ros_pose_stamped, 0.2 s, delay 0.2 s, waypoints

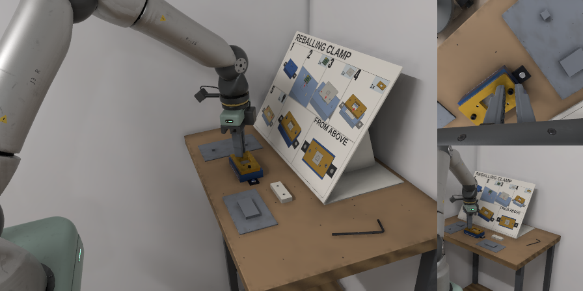R 537 280 41, 0 0 -100, 54 84 0, 13. Camera 332 -482 482, 17 86 -47, 96 -25 -11
pose: {position: {x: 0.5374, y: 0.2800, z: 0.0413}, orientation: {x: 0.282, y: 0.959, z: 0.000, w: 0.002}}
gripper: {position: 0.0128}

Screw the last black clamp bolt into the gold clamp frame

pose: {position: {x: 0.5377, y: 0.2802, z: 0.0416}, orientation: {x: 0.037, y: 0.999, z: 0.001, w: 0.002}}
